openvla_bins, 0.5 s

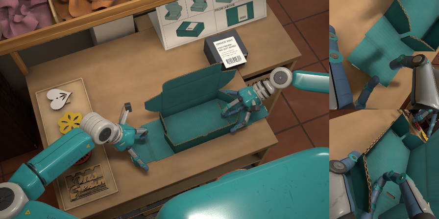R 199 15 1261, -78 53 34, -36 -82 43, 126, tips 0 -62 122, 6 0 122, 0 84 117, -3 0 123. L -86 101 1198, 44 24 86, 81 -51 -28, 30, tips 0 22 111, 96 0 109, 0 -22 111, -96 0 109. Base. Camera 1168, -2 -45 -89

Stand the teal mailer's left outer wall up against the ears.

128 128 128 128 128 128 236 128 128 128 128 128 128 128 128 128 128 128 128 106 137 126 112 93 146 61 128 128 128 128 128 128 128 128 128 128 128 128 128 128 128
